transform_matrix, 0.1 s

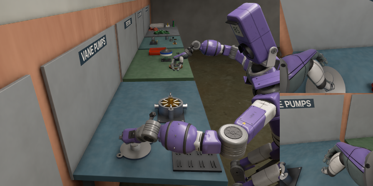R 573 -385 192, 11 57 -82, 98 -18 0, 14, tips 15 32 124, 23 61 125, 7 61 125, -10 41 66. L 654 333 76, 11 -63 -77, -99 -17 0, 65, tips 15 -7 124, 23 -87 126, 6 -86 125, -10 -40 66. Base. Camera 326 1105 698, 31 -85 -42, -95 -31 -6
right matrix: 0.143 0.984 0.107 0.573 0.805 -0.179 0.566 -0.385 0.576 0.005 -0.818 0.192; gripper: 0.014; thumb: 0.015 0.032 0.124; index: 0.023 0.061 0.125; middle: 0.007 0.061 0.125; ring: -0.010 0.041 0.066
left matrix: 0.130 -0.985 0.111 0.654 -0.756 -0.171 -0.632 0.333 0.642 -0.002 -0.767 0.076; gripper: 0.065; thumb: 0.015 -0.007 0.124; index: 0.023 -0.087 0.126; middle: 0.006 -0.086 0.125; ring: -0.010 -0.040 0.066
base: 0.000 0.000 0.000

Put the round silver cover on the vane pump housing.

right middle: 0.007 0.062 0.125; ring: -0.010 0.041 0.065
left matrix: 0.131 -0.985 0.112 0.654 -0.756 -0.172 -0.631 0.332 0.641 -0.002 -0.767 0.073; thumb: 0.015 -0.006 0.124; ring: -0.010 -0.041 0.066
